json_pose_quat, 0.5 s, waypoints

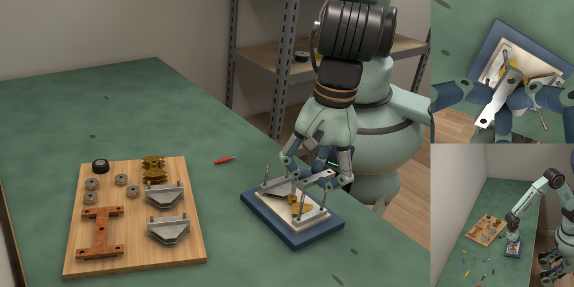R 393 177 107, -1 -4 -100, -19 -98 4, 13, tips 0 -19 132, 10 7 131, -11 7 131. Base. Camera 890 457 497, -59 -62 -52, -74 67 3
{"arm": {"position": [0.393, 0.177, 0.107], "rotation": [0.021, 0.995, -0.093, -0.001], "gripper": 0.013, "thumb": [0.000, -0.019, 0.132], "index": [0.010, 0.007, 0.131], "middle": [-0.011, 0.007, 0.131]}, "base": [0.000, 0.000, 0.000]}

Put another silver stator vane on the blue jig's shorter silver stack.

{"arm": {"position": [0.393, 0.177, 0.100], "rotation": [0.021, 0.995, -0.095, -0.002], "gripper": 0.000, "thumb": [0.000, -0.015, 0.130], "index": [0.010, 0.002, 0.130], "middle": [-0.012, 0.004, 0.131]}}
